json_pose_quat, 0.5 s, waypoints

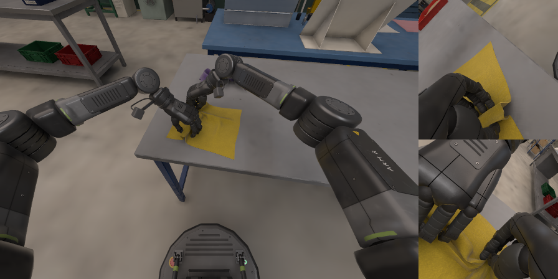R 609 50 23, 1 4 -100, 17 99 4, 0, tips 6 51 119, 18 47 123, 3 61 127, -12 48 122, -28 51 110. L 498 83 14, 0 -2 -100, 23 97 -2, 22, tips 15 -31 123, 21 -67 125, 4 -69 125, -13 -66 122, -28 -69 110. Base. Head 0 46. Camera 147 1 464, 58 0 -81, 0 -100 0
{"right": {"position": [0.609, 0.050, 0.023], "rotation": [0.001, 0.084, 0.996, 0.020], "gripper": 0.000, "thumb": [0.006, 0.051, 0.119], "index": [0.018, 0.047, 0.123], "middle": [0.003, 0.061, 0.127], "ring": [-0.012, 0.048, 0.122], "little": [-0.028, 0.051, 0.110]}, "left": {"position": [0.498, 0.083, 0.014], "rotation": [0.001, 0.116, 0.993, -0.012], "gripper": 0.022, "thumb": [0.015, -0.031, 0.123], "index": [0.021, -0.067, 0.125], "middle": [0.004, -0.069, 0.125], "ring": [-0.013, -0.066, 0.122], "little": [-0.028, -0.069, 0.110]}, "base": [0.000, 0.000, 0.000], "head": [-0.001, 0.800]}

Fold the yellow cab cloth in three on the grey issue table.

{"right": {"thumb": [0.019, 0.073, 0.107], "index": [0.020, 0.036, 0.117], "middle": [0.004, 0.045, 0.120]}, "left": {"position": [0.497, 0.083, 0.009], "rotation": [-0.001, 0.117, 0.993, -0.014], "gripper": 0.000, "thumb": [0.017, -0.053, 0.116], "index": [0.020, -0.054, 0.122], "middle": [0.004, -0.059, 0.123], "ring": [-0.013, -0.060, 0.122], "little": [-0.027, -0.062, 0.109]}}
